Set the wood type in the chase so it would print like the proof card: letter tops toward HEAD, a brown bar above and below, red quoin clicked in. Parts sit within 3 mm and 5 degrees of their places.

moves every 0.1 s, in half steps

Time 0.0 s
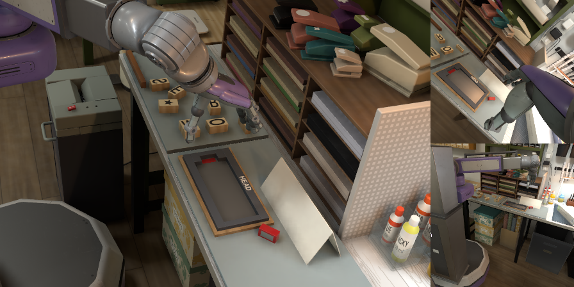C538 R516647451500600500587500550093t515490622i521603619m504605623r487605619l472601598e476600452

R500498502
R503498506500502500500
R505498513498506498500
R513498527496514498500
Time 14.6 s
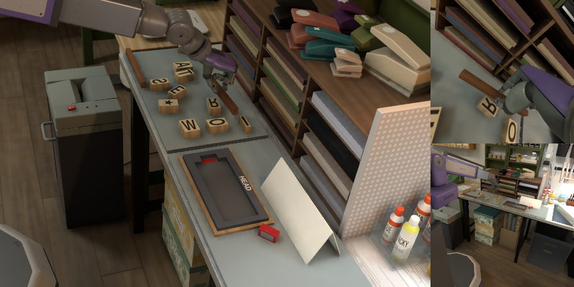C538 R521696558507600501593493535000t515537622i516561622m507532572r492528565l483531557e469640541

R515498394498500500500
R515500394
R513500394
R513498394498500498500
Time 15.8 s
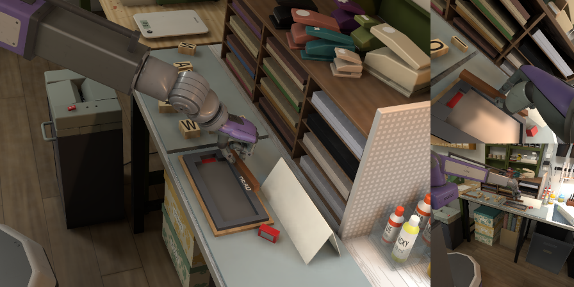C538 R530696489508600498594493535000t515537622i516561622m507533570r492529565l483531557e477641484

R507506433
R504504461
R502502484t503513495r499500498
hold
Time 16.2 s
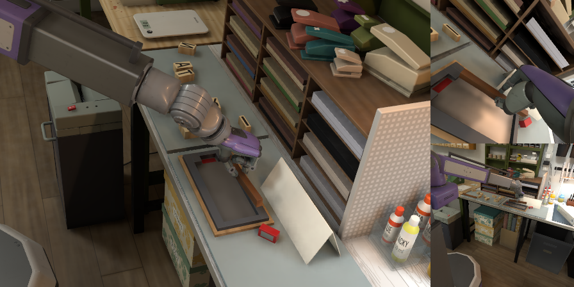C538 R531698482508600498593493535000t515537622i516561622m507533570r492529565l483531557e479642476

R498500500
hold
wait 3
R498498502
hold
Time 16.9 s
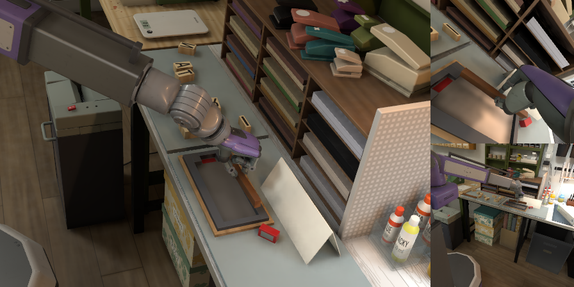C538 R531698482508600498594493535000t516537622i516561622m507533570r492528564l483531557e479643476

R498498502
hold
hold
R500498500
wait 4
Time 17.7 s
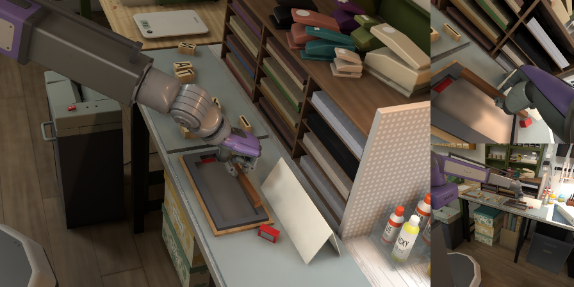C538 R531698482508600498594493535000t516537622i516561622m507533570r492528564l483531557e479643476

R500512500495502507500
R502526498491506511500
R502522500493504509500
R498512502
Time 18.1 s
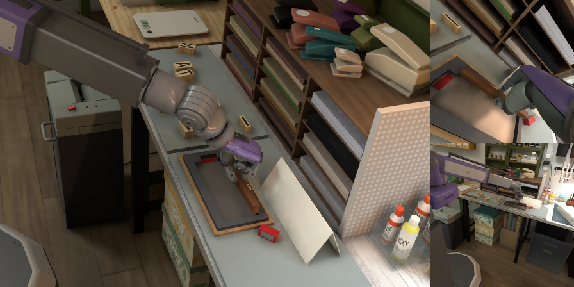C538 R531702482502600493595500533000t516537622i516561622m507533570r492528564l483531557e482644478

R496504502
R496500504
R498502502504500500500
R500504500508500501500
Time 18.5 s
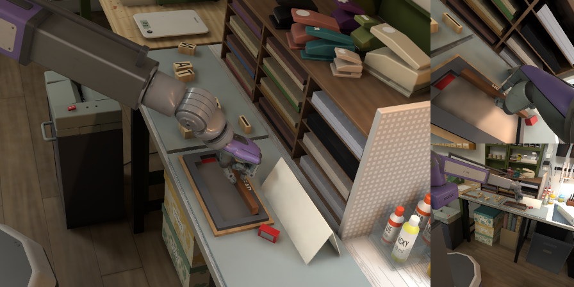C538 R531703482502600495595500533000t516537622i516561622m507533570r492528564l483531557e482645478

R502504498506500503500
R502502498504500502500
R502500500
R502498502502500500500
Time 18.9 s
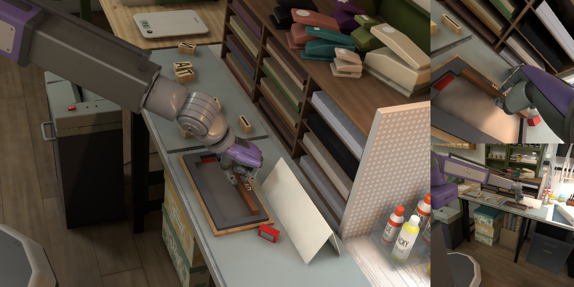C538 R532704482501600498595500533000t516537622i516561622m507533570r492528564l483531557e483647477

R502498502
Rt502514494i501492498
hold
hold
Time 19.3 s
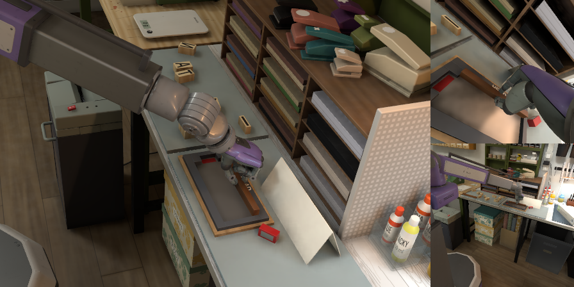C538 R532704482501600498595500533000t516537622i516561622m507533570r492528564l483531557e483647476

Rt501507497i500496499r500500499
R500500500t500500501i500499500r500500499l500500499
Rt500499500i500501500r499500500l499500500
R500500500r499500500l500500501
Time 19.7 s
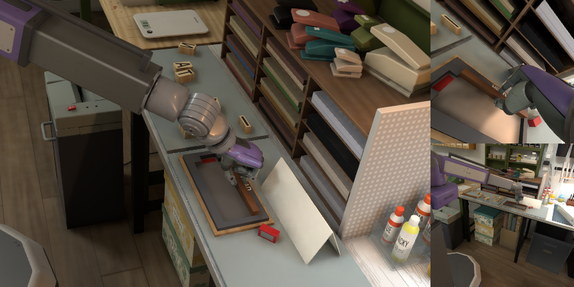C538 R532704482501600498595500533000t515535623i516562622m507533570r492528564l482531556e483647476

Rt500500499i500501500r500500501l501500501
R498496500t500499499i500501500r501500500l501500500
R498484500t500495500i499505501m500500501l501500501
R496472504t500494500m500502505r500500503l500501504
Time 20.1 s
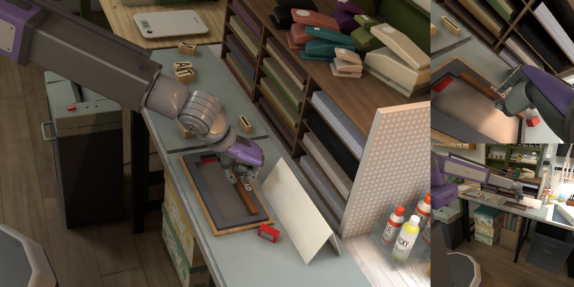C538 R532702482501600498595500533001t515532622i515565623m507533571r492528565l483531557e483646476

R484468524i500503500m500501510r499502507l500501506
R471470547498500500500m500500509r499502509l500501510
R457478569498500498500i500499500m500502509r499501506l500500506
R449488584m500502507r500500505l500501504
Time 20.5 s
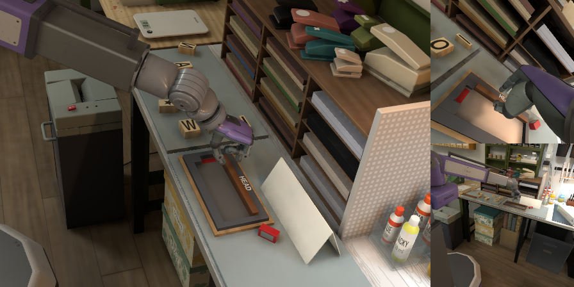C538 R525697494502600497595499532006t515529622i515566623m507534582r491530575l482531566e477640485

R445496590498500498500r500501503l500501502
R447500588498500498500m500501503l500501502
R445500590498498498500r500501502l500500504
R447498588500498498500
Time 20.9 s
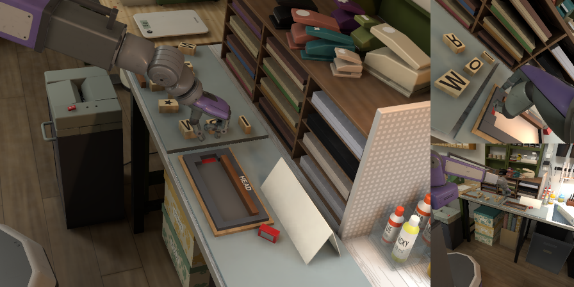C538 R514697514503600495594499533007t515529622i515566623m507536586r491531578l482532569e464640503

R447498588500500498500
R447500588498500498500
R445500588498500496500
R445498588
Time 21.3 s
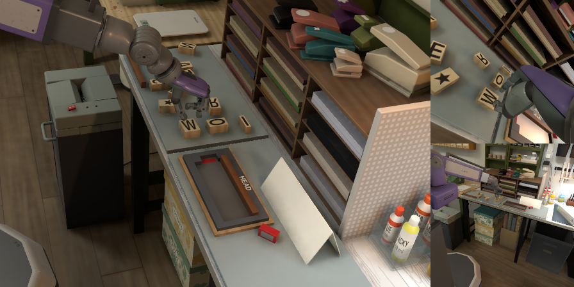C538 R502697534506600493594497533007t515529622i515566623m507536586r492531579l482532570e452640520

R445498588500498498500
R447498588
R447500590500500498500
R447500590500500498500
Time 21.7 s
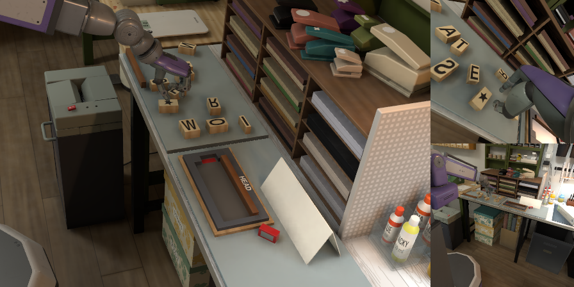C538 R492697551507599493594496533007t515529622i515566623m507536586r492531579l482532570e441639536

R447500588498498498500
R447498586
R447498586500500498500
R445500588500500498500
